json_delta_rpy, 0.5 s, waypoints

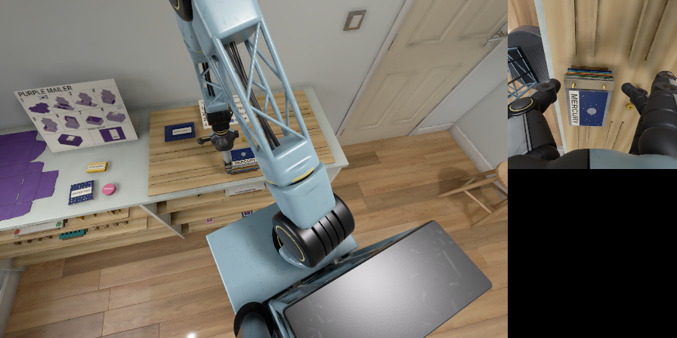R 547 45 89, 0 0 -100, 97 -24 0, 113, tips 0 -71 176, 30 113 167, 0 65 178, -30 116 164. Camera -1 174 940, 44 -21 -87, -44 -90 0

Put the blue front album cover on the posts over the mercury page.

{"arm": {"position": {"x": 88.9, "y": 67.7, "z": 10.0}, "rotation": {"roll": 0.0, "pitch": 0.1, "yaw": 29.0}, "grip": 0.99, "thumb": {"thumb_x": 0.0, "thumb_y": -17.7, "thumb_z": 1.1}, "index": {"index_x": 0.0, "index_y": 12.0, "index_z": -9.7}, "middle": {"middle_x": 0.0, "middle_y": 21.8, "middle_z": 0.2}, "ring": {"ring_x": 0.0, "ring_y": 8.5, "ring_z": -7.4}}}
